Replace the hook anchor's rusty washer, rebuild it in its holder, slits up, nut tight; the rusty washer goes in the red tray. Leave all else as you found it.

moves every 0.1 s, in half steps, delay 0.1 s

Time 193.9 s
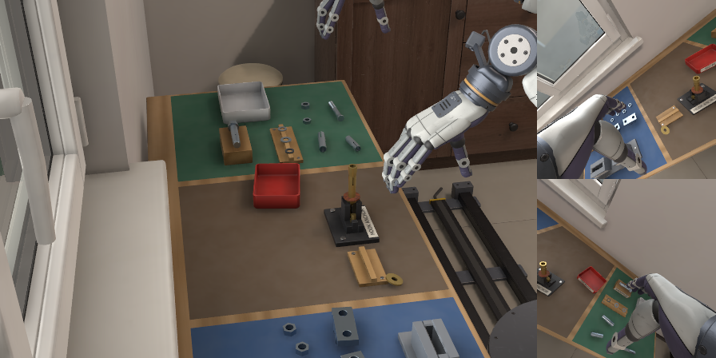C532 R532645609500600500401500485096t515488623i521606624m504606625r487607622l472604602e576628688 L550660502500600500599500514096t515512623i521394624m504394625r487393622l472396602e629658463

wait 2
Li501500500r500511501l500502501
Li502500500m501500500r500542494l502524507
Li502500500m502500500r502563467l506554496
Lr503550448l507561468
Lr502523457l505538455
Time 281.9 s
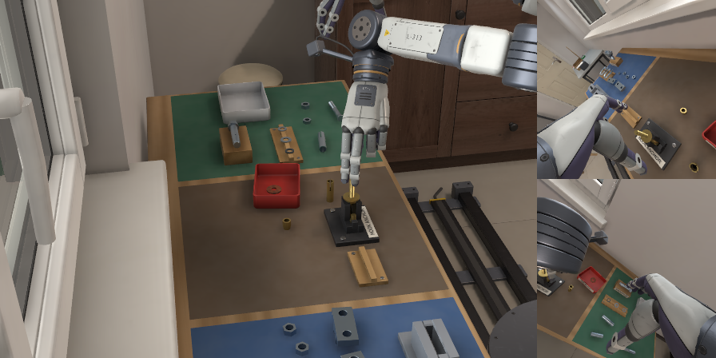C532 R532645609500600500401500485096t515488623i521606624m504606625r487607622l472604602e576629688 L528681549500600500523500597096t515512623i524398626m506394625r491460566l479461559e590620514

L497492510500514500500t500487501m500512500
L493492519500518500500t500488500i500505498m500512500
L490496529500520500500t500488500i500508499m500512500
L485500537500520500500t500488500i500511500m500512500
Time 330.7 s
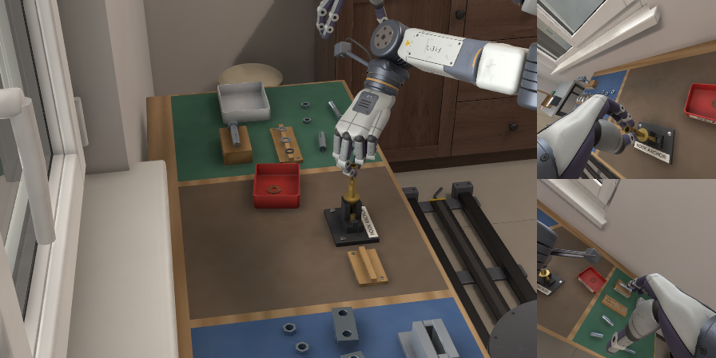C532 R532645609500600500401500485096t515488623i521606624m504606625r487607622l472604602e576629688 L527684550500600500571500571007t516465624i524443625m506442625r490460563l479461557e593623504

L500500500503618499500t499489496i499506498r500500497l501499497
L501500498503612499500t499487496i499506498m500507497r500500497e552528421
L501500498502608501500r500500497l500500498
L500500500502600501500l500500498
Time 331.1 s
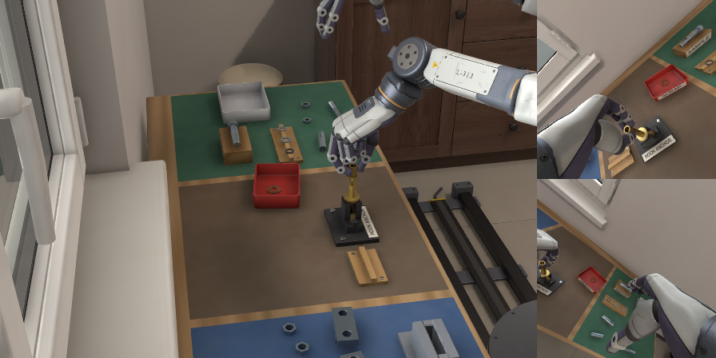C532 R532645609500600500401500485096t515488623i521606624m504606625r487607622l472604602e576629688 L527684549501600499600499498007t516464624i524444625m506442625r490460560l479460554e603628486

L498500499502592501500r500499497
L496500498502588501500
L496500498502588501500m499507497l500499499
L498500499500590500500e476576512
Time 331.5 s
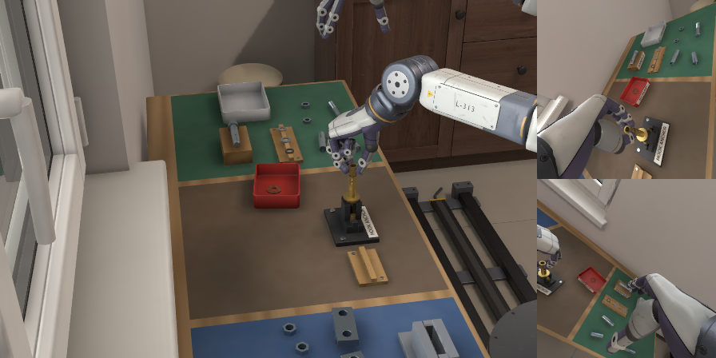C532 R532645609500600500401500485096t515488623i521606624m504606625r487607622l472604602e576629688 L527684549500600499578500438007t516465624i524444625m507442625r491459557l479460552e607635479

L500500500500596500500r499499499e459594533
L499502497501606498500
L500502500501602498500t499488496r499499499l500499499
L499500502500574500500
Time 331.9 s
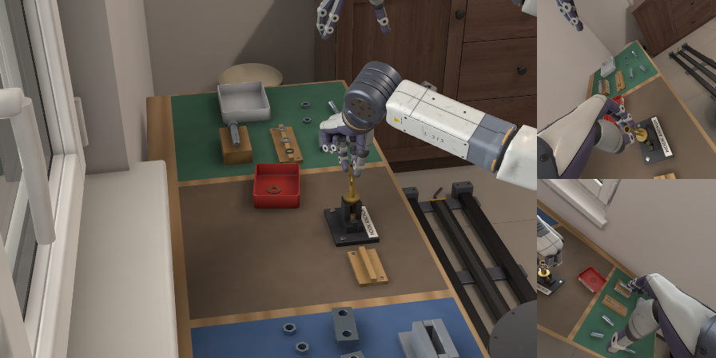C532 R532645609500600500401500485096t515488623i521606624m504606625r487607622l472604602e576629688 L527684549500600500521500402006t516464624i524443625m506442625r490458556l479459552e600651485

L499500502499540502500
L500500500499516502500t498490496i499505498m500506497r500499500
L501500498t498493498i499504499m500505498
Li499503499
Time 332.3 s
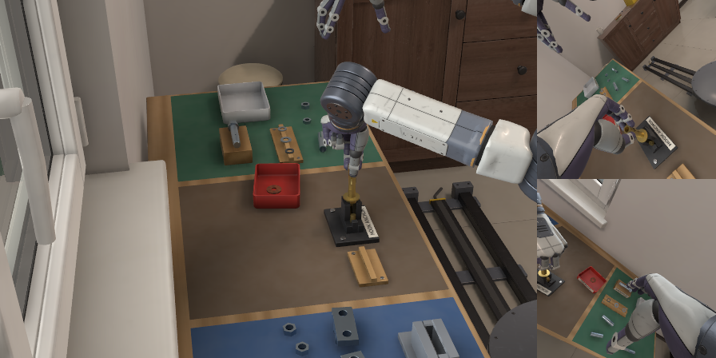C532 R532645609500600500401500485096t515488623i521606624m504606625r487607622l472604602e576629688 L527684549500600500494500400007t515465624i524444625m506442625r490458556l478458551e594652493

Lt499492497
Lt499493498m500504498
L498500499500488500500t500497499i500501499m500502499
L498500499500472500500t500501500i500499500m500499500
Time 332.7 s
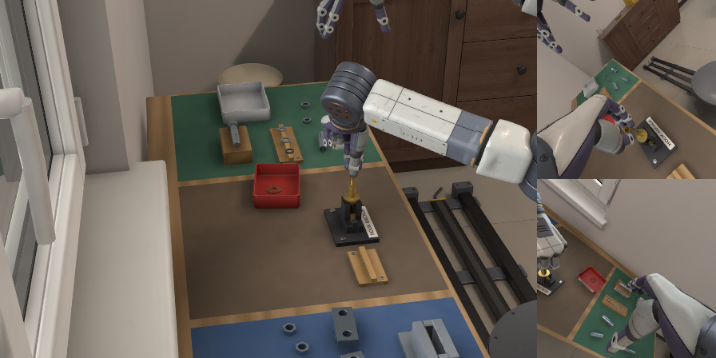C532 R532645609500600500401500485096t515488623i521606624m504606625r487607622l472604602e576629688 L527684549500600500495500400007t515465624i524444625m506442625r490457556l478458551e594651493

L501500498500440500500t500503500i500497500m500497500
L503500499500410500500t500504500i500496500m500496500
L503500499500398500500
L502498501500400500500t500501500e537468458
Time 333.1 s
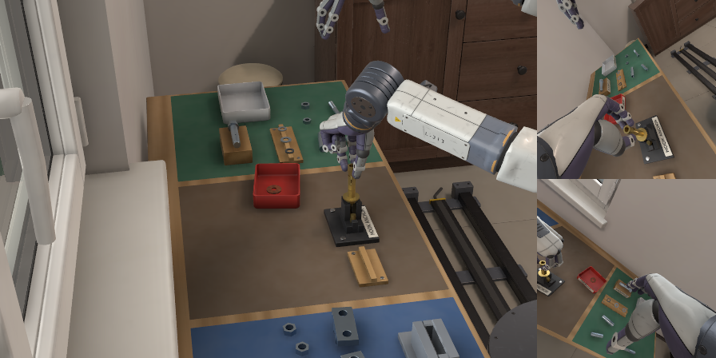C532 R532645609500600500401500485096t515488623i521606624m504606625r487607622l472604602e576629688 L527684549500600499541499409015t515469624i524440625m506438625r490457556l478458551e600652485

L501498503502404501500
L501500503502406501500
L499500502500406500500e495484506
L499500502500400500500
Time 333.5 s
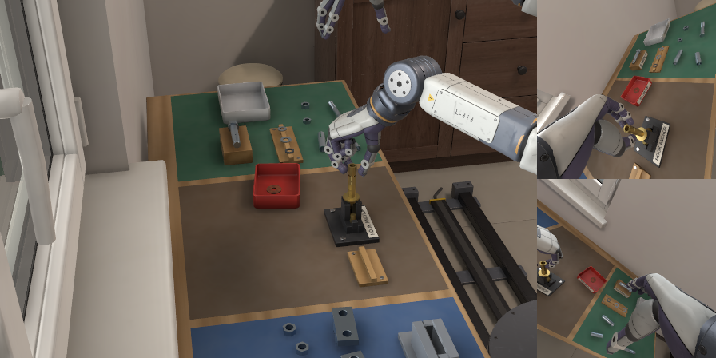C532 R532645609500600500401500485096t515488623i521606624m504606625r487607622l472604602e576629688 L527684549500600500589500454016t515469624i524439625m506437625r490457556l478458551e606646479

L499500502500392500500
L499500502500386500500
L499500502500382500500e443478576
L497500501497382501500
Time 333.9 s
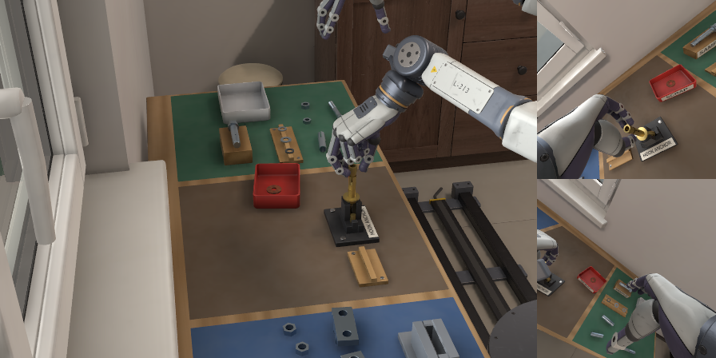C532 R532645609500600500401500485096t515488623i521606624m504606625r487607622l472604602e576629688 L527684550500600501596500527016t515469624i524439625m506437625r490457556l478458551e600643485

L499500502498380499500e446468596
L501502503499382497500i500499500r500501502l500501501e457446602
L500498500499382497500t500498500i500501500m500503500r500502507l501502508e468426607
L500496500498404499500t500495500i500504500m500505500r500502510l501502509e478440592
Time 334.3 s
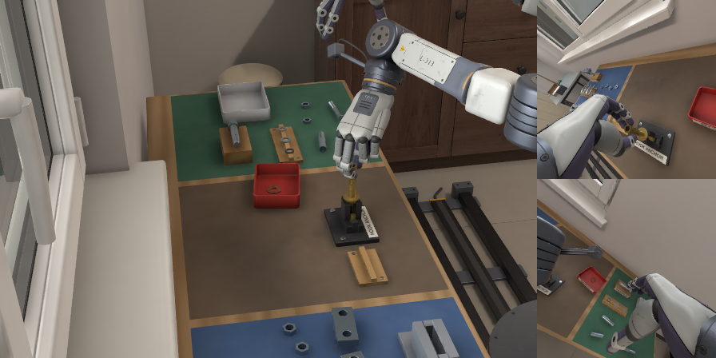C532 R532645609500600500401500485096t515488623i521606624m504606625r487607622l472604602e576629688 L527685550500600501545499589016t515469624i524439625m506437625r490458557l478459552e590636503

L500496500497436501500m500505500e488464563
L500500500498478499500t500496500i500504500m500505500
L499500497501512498500t500501500i500499500m500505500
L499500497501552498500t501498499i499501499m500501499e517482462
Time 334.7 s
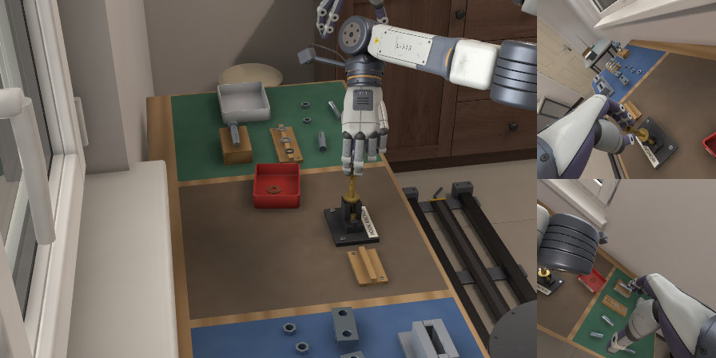C532 R532645609500600500401500485096t515488623i521606624m504606625r487607622l472604602e576629688 L527684550500600499510501599009t514466625i524442626m506443626r490460566l479461560e587627517

L501500498500590500500t501492498i499503499m500502498r500500499l500500499
L502502501500612500500t501487497i499505499m500503498r500500497l500500497
L503500499502618501500t500488496i499506498l501500497
L501500498501618498500t500488496i499508497m500505498r500500497
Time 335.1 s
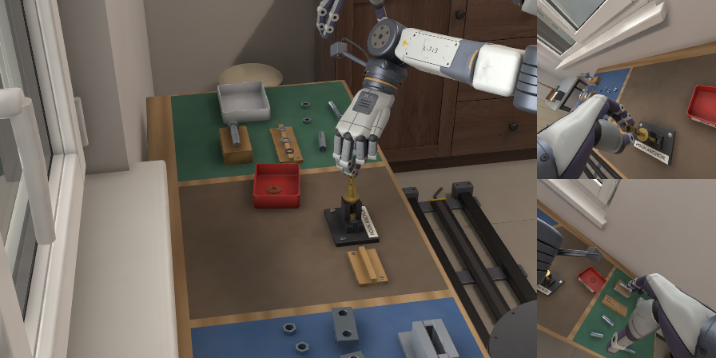C532 R532645609500600500401500485096t515488623i521606624m504606625r487607622l472604602e576629688 L527684550500600500566500575007t516464624i524441626m506443625r490460564l479461558e592625505

L501502498500618500500t500488496i498509497m500506497r500500497l501499497
L500500500502614501500e550530420
L501500498502608501500t501487496r500500497l500500498
L500500500502602501500m499505498r500499497l500500498
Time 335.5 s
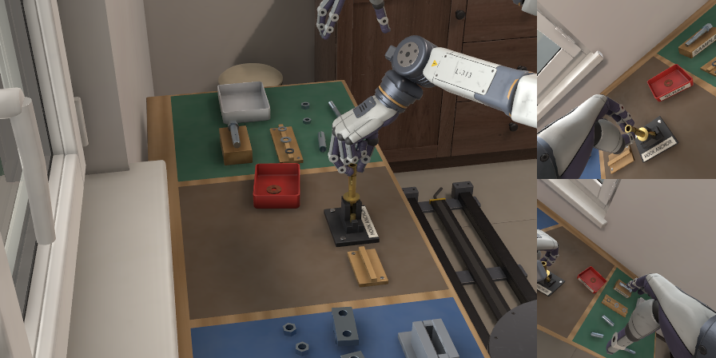C532 R532645609500600500401500485096t515488623i521606624m504606625r487607622l472604602e576629688 L527684550500600499600500503006t515464624i524441625m506444625r490460561l479460555e602629486

L498502499503592499500l500500498
L498502499503588499500r500499497l500499498e509534482
L499500497500588500500
L498500499500590500500e482558509
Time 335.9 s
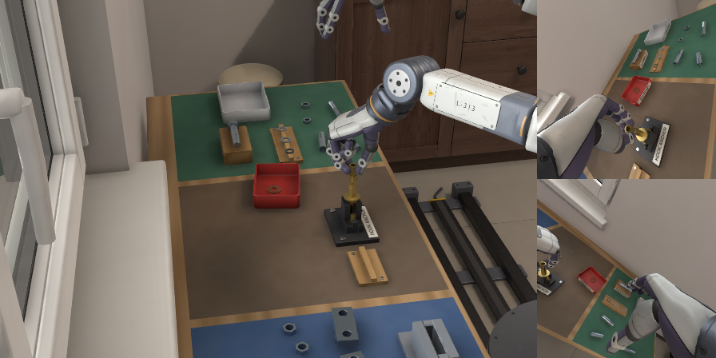C532 R532645609500600500401500485096t515488623i521606624m504606625r487607622l472604602e576629688 L527684549500600500581500442006t515464624i524441625m506444625r490459558l479459553e607636479

L497502501500594500500t500487495m500504498r500499499l500499499e467584526
L498502499500604500500
L500502500500606500500
L500500500502582501500
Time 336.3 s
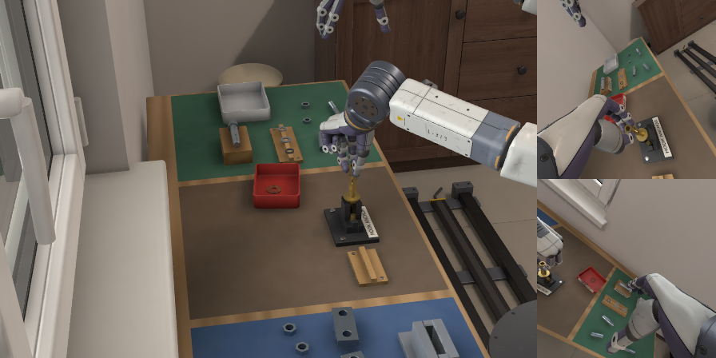C532 R532645609500600500401500485096t515488623i521606624m504606625r487607622l472604602e576628688 L527684549500600500526500403006t515464624i524441625m506444625r490458557l478458551e601649484

L499500502500548500500t500491497i499506498m500503499
L501500498500508500500t500498500i500502500m500501500
L501500498498474499500t500501500i500499500m500499500
L500502496497434501500t500503500i500496500m500497500
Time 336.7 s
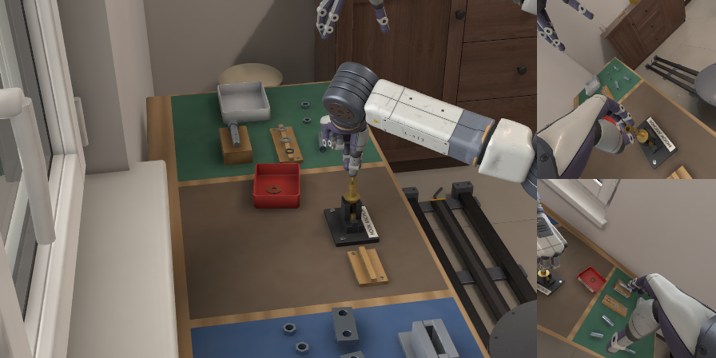C532 R532645609500600500401500485096t515488623i521606624m504606625r487607622l472604602e576628688 L527684549500600501501501400008t514465624i524441626m506444625r490458557l478458551e595650492

L500500500497406501500t500503500m500496500
L502500501501396503500e551472441
L502498501501402503500t501501500
L502498501502406501500m500498500r500501504l500500502
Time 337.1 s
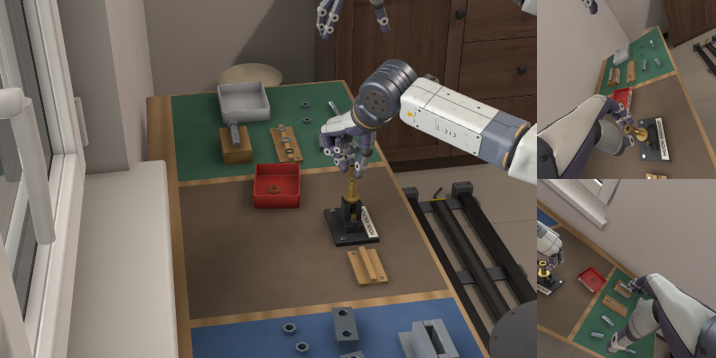C532 R532645609500600500401500485096t515488623i521606624m504606625r487607622l472604602e576629688 L527685549500600499559499419015t514468624i524437626m506439625r490458556l478458551e603648482

L501498503502406501500t501501500l501502505
L501500503502404501500m501498500r500503504l500501503e494482508
L499500502500400500500r500501505l501503504
L498500504500394500500
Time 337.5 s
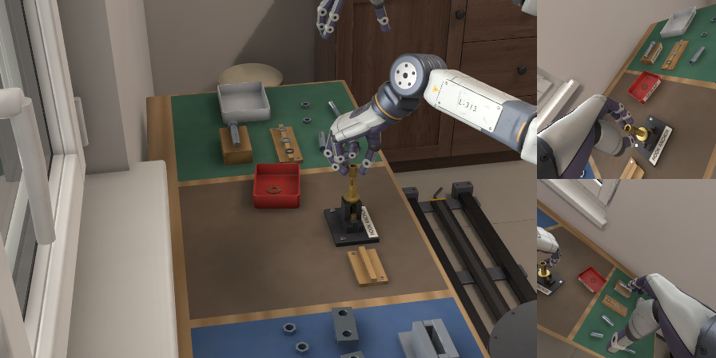C532 R532645609500600500401500485096t515488623i521606624m504606625r487607622l472604602e576629688 L527684549500600500596500473016t515469624i524437626m506437625r490460561l478460555e606642479

L499500502500388500500r500499503l501501503e455474558
L499500502500384500500r500500502
L497498501498382499500
L499500502498382499500l500500501e445480598
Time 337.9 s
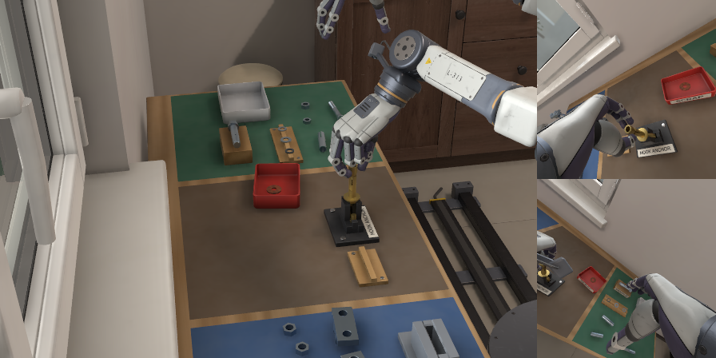C532 R532645609500600500401500485096t515488623i521606624m504606625r487607622l472604602e576629688 L527684550500600501587500549017t515469624i524437626m507437625r490460565l479461558e598638490

L499502502498382499500e456454603
L499500502498384499500t500497500i500504500m500504500e467438609
L502496501498406499500t500496500i500506500m500505500e478446592
L502496501498442499500t500496500i500506500m500505500e490466560
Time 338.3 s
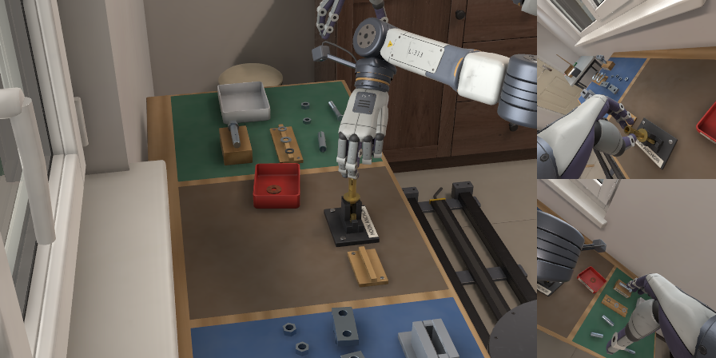C532 R532645609500600500401500485096t515488623i521606624m504606625r487607622l472604602e576629688 L527684550499600500525500597014t515468624i524439626m507439625r490460566l479461559e588630510

L501500498501482498500t500496500i500506500m500505500
L498500499501514498500t500498499i500502499m500502499
L501500498500556500500t501492497i499504498m499503498r500499499l500499499e518482460
L502500501500592500500t501486495i498505497m499505497r500500497l500500497
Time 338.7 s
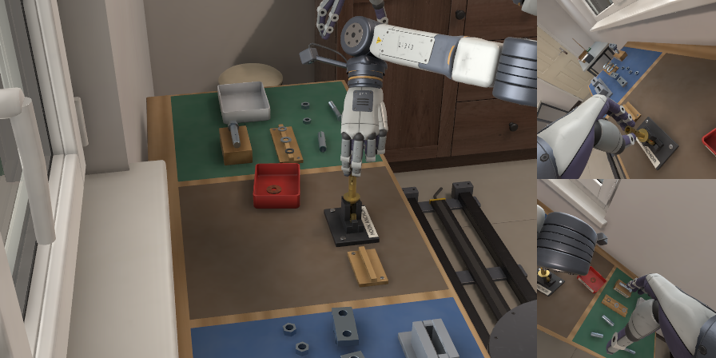C532 R532645609500600500401500485096t515488623i521606624m504606625r487607622l472604602e576629688 L527684550500600500518500598009t515467625i524443626m507442626r490460566l479461559e587626516

L503500499500612500500t501486495i498506497m499506497l501500497
L501500498501618498500i499507498m500506497r500500497l501499497
L501500498501620498500t500488496i499507498r500500497l501499498
L501500498502618501500l500500498
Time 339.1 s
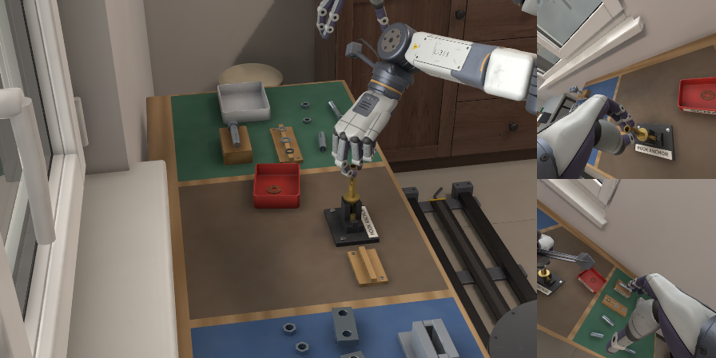C532 R532645609500600500401500485096t515488623i521606624m504606625r487607622l472604602e576629688 L527684550501600499581500558006t516464623i524443625m506442625r491460562l479460556e595624500

L501500498502614501500r499500497l500500498e552530416
L501500498502608501500
L500500500502600501500r500499497l500499498
L498500499502594501500
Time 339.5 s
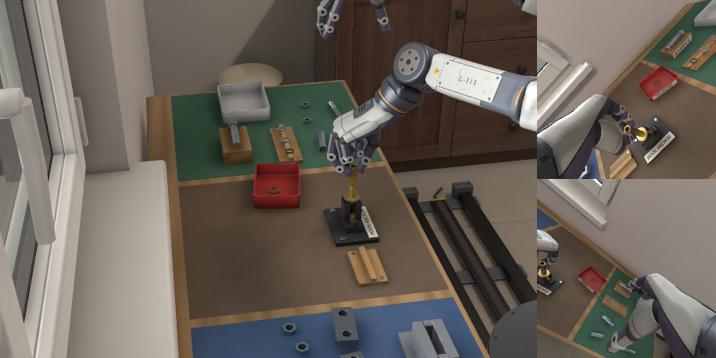C532 R532645609500600500401500485096t515488623i521606624m504606625r487607622l472604602e576629688 L527684550500600499599500484006t516464624i524443625m506442625r490460559l479460553e605629483

L496500498503590499500e509534482
L496500498501588498500r500499499l500499499e496544495
L498500499500586500500e480572508
L500500500500590500500e468592524
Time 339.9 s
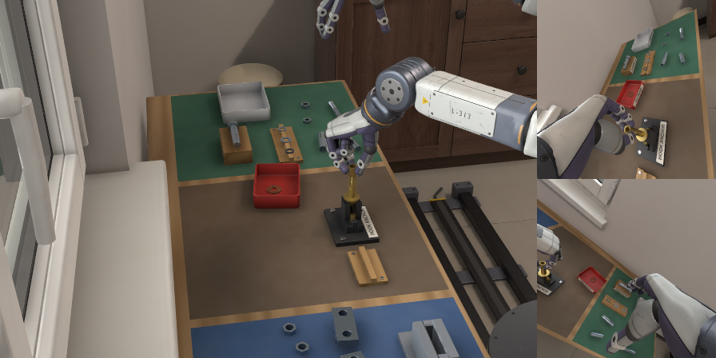C532 R532645609500600500401500485096t515488623i521606624m504606625r487607622l472604602e576629688 L527684549500600499570499428006t516464624i524443625m506442625r490459557l479459552e606637479

L499502497500600500500t499488496r499499499l500499499e452580550
L498502499500604500500
L499500502502580501500
L499500502500550500500
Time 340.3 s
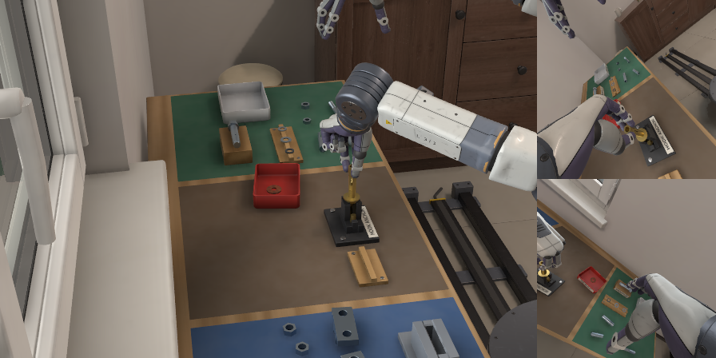C532 R532645609500600500401500485096t515488623i521606624m504606625r487607622l472604602e576629688 L527684549500600500510500400006t516464624i524444625m506442625r490458556l478458551e598652488

L501500498498524499500
hold
L500500500
hold
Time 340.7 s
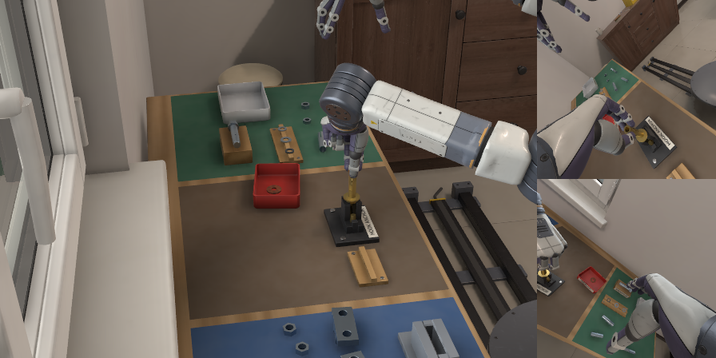C532 R532645609500600500401500485096t515488623i521606624m504606625r487607622l472604602e576629688 L527684549500600500494500400006t515464624i524444625m506442625r490458556l478458551e594652493

Lr500499500
L500500500500492500500t500495499i499503499m500503499
L500500500500478500500t500501500i500499500m500499500r500501500
L501500498500452500500t500502500i500497500m500497500r500501500
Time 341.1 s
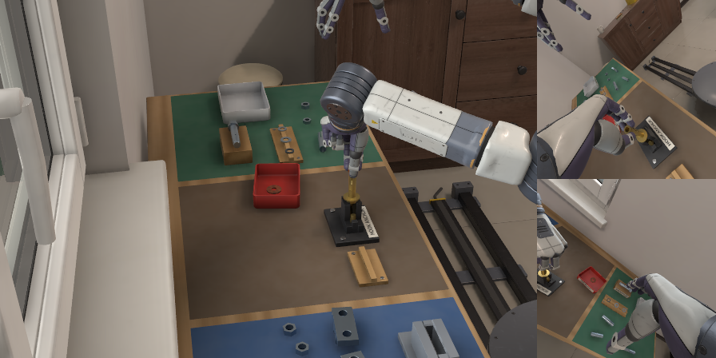C532 R532645609500600500401500485096t515488623i521606624m504606625r487607622l472604602e576629688 L527684549500600500498500400007t515465624i524444625m506442625r490457556l478458551e594652493

L501500498499424502500t500502500i500497500m500497500e544494441
L501500498499406502500
L502498501502402501500t500501500i500499500m500499500
L501500503502404501500t500499500e531470466
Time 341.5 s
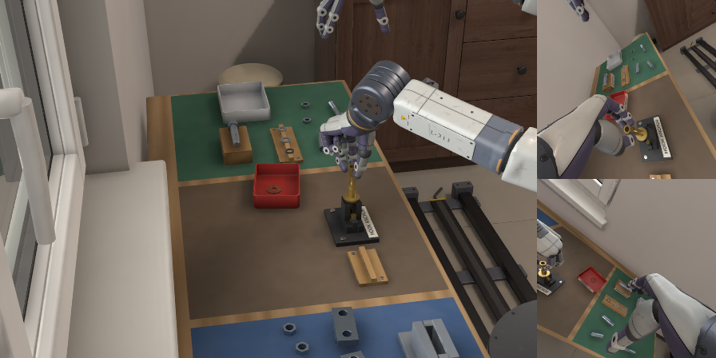C532 R532645609500600500401500485096t515488623i521606624m504606625r487607622l472604602e576629688 L527685549500600499550499413013t515467624i524440625m506439625r490458556l478458551e602651483

L499500502500404500500t500499500
L499498502500402500500
L501500503502398501500
L499500502502398501500
